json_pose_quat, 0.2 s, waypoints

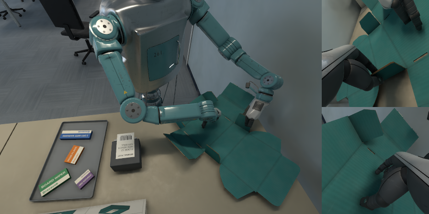R 469 27 797, 1 0 -100, 11 99 0, 44, tips 15 7 124, 14 89 125, 6 44 73. L 608 139 831, 17 3 -98, -18 98 0, 0, tips 15 -39 124, 17 -51 124, 6 -45 68. Base. Camera 622 -446 1464, -47 41 -78, 66 75 0
{"right": {"position": [0.469, 0.027, 0.797], "rotation": [0.004, 0.054, 0.999, -0.002], "gripper": 0.044, "thumb": [0.015, 0.007, 0.124], "index": [0.014, 0.089, 0.125], "middle": [0.006, 0.044, 0.073]}, "left": {"position": [0.608, 0.139, 0.831], "rotation": [0.087, -0.092, 0.992, 0.008], "gripper": 0.000, "thumb": [0.015, -0.039, 0.124], "index": [0.017, -0.051, 0.124], "middle": [0.006, -0.045, 0.068]}, "base": [0.000, 0.000, 0.000]}

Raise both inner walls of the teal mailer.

{"right": {"position": [0.467, 0.022, 0.781], "rotation": [0.000, 0.053, 0.998, -0.016], "gripper": 0.048, "thumb": [0.015, 0.003, 0.124], "index": [0.015, 0.089, 0.126]}, "left": {"position": [0.598, 0.138, 0.841], "rotation": [0.129, -0.079, 0.988, 0.011], "thumb": [0.018, -0.063, 0.113], "index": [0.021, -0.030, 0.113], "middle": [0.006, -0.045, 0.066]}}
